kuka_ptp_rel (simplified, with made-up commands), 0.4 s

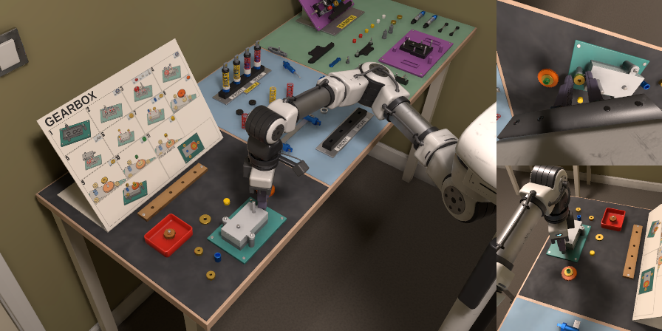R joints 17 96 -77 113 101 -100 -123, 582 282 59, 0 0 -100, -64 77 0, 24. Torso joints 512. Camera -7 815 952, 55 -45 -70, -64 -77 0

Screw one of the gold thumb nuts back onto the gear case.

PTP_REL {A1 0.23, A2 1.63, A3 -1.09, A4 -0.05, A5 0.84, A6 1.46, A7 18.65}
GRIP(9.5)
